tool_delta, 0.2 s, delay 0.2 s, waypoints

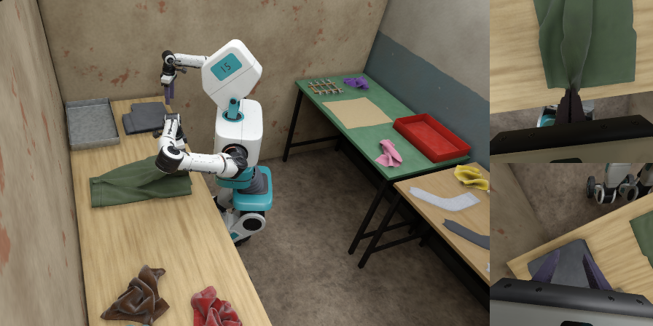R -306 1162 1835, 0 100 1, -19 1 -98, 59. L -177 1197 1337, 13 99 5, -38 0 93, 2. Base. Camera 2134, 7 66 75, 99 -11 0

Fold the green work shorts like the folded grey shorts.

R497504500499500499500 L500497500500500499498 B500500497
